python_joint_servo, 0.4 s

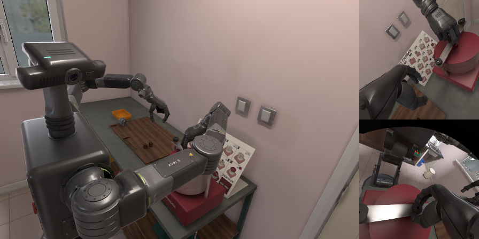R joints 91 0 -81 39 121 -107 -103, 491 12 289, 0 2 -100, -85 52 1, 27, tips 17 23 124, 24 66 126, 5 65 124, -10 43 56, -22 42 51. L joints 122 66 -110 111 94 -58 18, 462 258 347, 0 0 -100, -88 48 0, 41, tips 15 -19 124, 24 -75 126, 7 -75 125, -10 -40 66, -22 -39 60. Torso joints 382. Base. Camera -61 -550 812, 58 70 -43, 79 -60 8
right.servo_j([1.593, 0.007, -1.420, 0.679, 2.112, -1.860, -1.794])
right.gripper.move(0.027)
right.move_thumb(0.017, 0.023, 0.124)
right.move_index(0.024, 0.066, 0.126)
right.move_middle(0.005, 0.065, 0.124)
right.move_ring(-0.010, 0.043, 0.056)
right.move_little(-0.022, 0.042, 0.051)
left.servo_j([2.130, 1.145, -1.926, 1.938, 1.649, -1.018, 0.306])
left.gripper.move(0.041)
left.move_thumb(0.015, -0.019, 0.124)
left.move_index(0.024, -0.075, 0.126)
left.move_middle(0.007, -0.075, 0.125)
left.move_ring(-0.010, -0.040, 0.066)
left.move_little(-0.022, -0.039, 0.060)
torso.move(0.382)
base.move(0.000, 0.000, 0.000)

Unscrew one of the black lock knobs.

right.servo_j([1.579, 0.300, -1.446, 1.171, 2.092, -1.364, -1.074])
right.gripper.move(0.039)
right.move_thumb(0.015, 0.019, 0.124)
right.move_index(0.024, 0.074, 0.126)
right.move_middle(0.005, 0.073, 0.125)
right.move_ring(-0.010, 0.041, 0.060)
right.move_little(-0.021, 0.041, 0.054)
left.servo_j([2.129, 1.145, -1.927, 1.941, 1.645, -1.016, 0.310])
left.move_index(0.024, -0.074, 0.126)
left.move_ring(-0.010, -0.040, 0.067)
left.move_little(-0.021, -0.040, 0.060)
torso.move(0.383)
